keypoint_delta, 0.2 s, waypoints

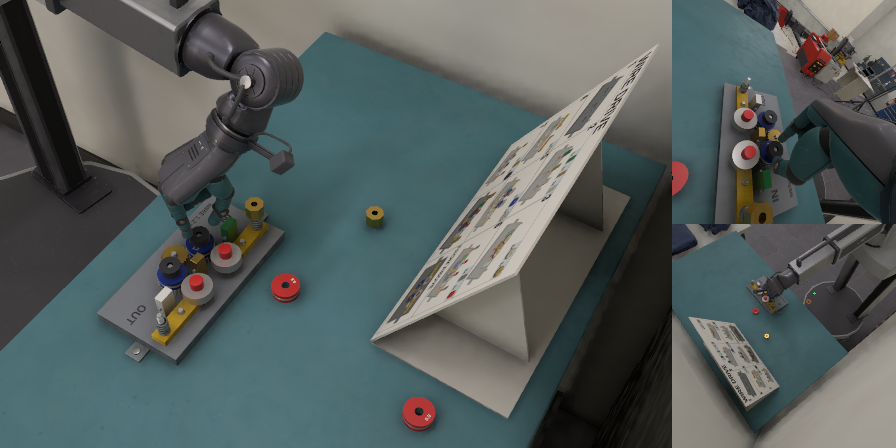R -172 815 666, 0 100 0, -92 0 -38, 6, tips 11 28 121, 17 66 123, 7 33 70, -7 28 65, -16 31 57. Base. Camera 890, 1 77 63, 100 -1 0

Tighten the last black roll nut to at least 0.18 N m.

R518476505504500508495500492t502494500i499507500m500500507r499500503l500500503 B499500500
